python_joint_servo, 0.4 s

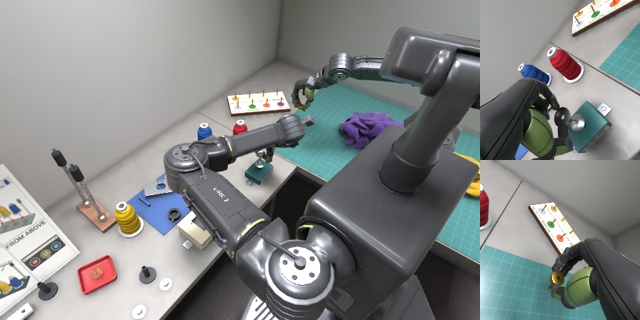R joints 113 82 -115 117 65 -60 49, 457 -383 140, -1 0 -100, 99 -12 -1, 17, tips 15 31 124, 24 63 125, 6 64 125, -10 43 56, -22 42 51. L joints 85 -2 -96 101 -134 93 -84, 415 -120 93, 4 5 -100, -99 12 -3, 15, tips 18 -26 107, 17 -67 108, 6 -45 63, -10 -43 56, -22 -42 51. Torso joints 362. Base. Camera -17 401 782, 49 -49 -73, -69 -72 2
right.servo_j([1.969, 1.434, -2.010, 2.045, 1.128, -1.053, 0.864])
right.gripper.move(0.017)
right.move_thumb(0.015, 0.031, 0.124)
right.move_index(0.024, 0.063, 0.125)
right.move_middle(0.006, 0.064, 0.125)
right.move_ring(-0.010, 0.043, 0.056)
right.move_little(-0.022, 0.042, 0.051)
left.servo_j([1.485, -0.036, -1.670, 1.769, -2.341, 1.631, -1.459])
left.gripper.move(0.015)
left.move_thumb(0.018, -0.026, 0.107)
left.move_index(0.017, -0.067, 0.108)
left.move_middle(0.006, -0.045, 0.063)
left.move_ring(-0.010, -0.043, 0.056)
left.move_little(-0.022, -0.042, 0.051)
torso.move(0.362)
base.move(0.000, 0.000, 0.000)

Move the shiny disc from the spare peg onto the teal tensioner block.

right.servo_j([1.969, 1.433, -2.010, 2.045, 1.129, -1.054, 0.864])
right.gripper.move(0.002)
right.move_thumb(0.018, 0.045, 0.119)
right.move_index(0.023, 0.055, 0.123)
right.move_middle(0.006, 0.059, 0.123)
right.move_ring(-0.010, 0.043, 0.055)
right.move_little(-0.021, 0.041, 0.052)
left.servo_j([1.454, -0.035, -1.674, 1.768, -2.375, 1.637, -1.463])
left.gripper.move(0.000)
left.move_thumb(0.016, -0.029, 0.105)
left.move_index(0.018, -0.061, 0.105)
left.move_ring(-0.010, -0.043, 0.055)
